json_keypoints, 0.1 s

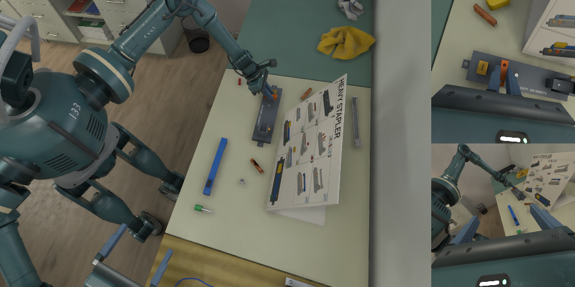R 460 -95 303, -14 97 -20, 98 11 -16, 110. L 449 599 57, 54 17 -83, 30 -95 0, 13. Base. Camera 676 -22 851, -34 35 -88, 84 53 -11
{"right": {"points": [476.9, -210.8, 327.8, 396.1, -101.8, 313.4, 523.7, -87.3, 293.2]}, "left": {"points": [384.8, 578.3, 156.7, 454.0, 583.3, 57.4, 444.1, 614.5, 57.5]}, "base": [0.0, 0.0, 0.000]}

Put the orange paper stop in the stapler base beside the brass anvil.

{"right": {"points": [476.7, -210.6, 328.0, 395.8, -101.6, 313.7, 523.4, -87.1, 293.5]}, "left": {"points": [387.1, 584.0, 151.8, 455.8, 587.6, 52.6, 448.8, 613.6, 52.4]}, "base": [0.1, 0.0, 0.000]}
